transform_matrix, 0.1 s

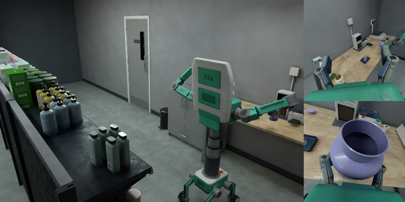R 581 -277 173, 87 3 -50, 4 -100 1, 84. L 393 392 560, 75 -65 -14, -64 -76 7, 116. Base. Camera -1678 -1292 1109, 54 77 -34, 82 -58 -1
right matrix: 0.497 0.045 0.866 0.581 0.029 -0.999 0.035 -0.277 0.867 0.008 -0.498 0.173; gripper: 0.084
left matrix: 0.152 -0.643 0.751 0.393 -0.031 -0.762 -0.646 0.392 0.988 0.075 -0.136 0.560; gripper: 0.116
base: 0.000 0.000 0.000

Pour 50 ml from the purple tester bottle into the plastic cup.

right matrix: 0.495 0.053 0.867 0.590 0.082 -0.996 0.014 -0.264 0.865 0.064 -0.497 0.171; gripper: 0.074
left matrix: 0.152 -0.643 0.751 0.393 -0.032 -0.762 -0.646 0.392 0.988 0.074 -0.136 0.560
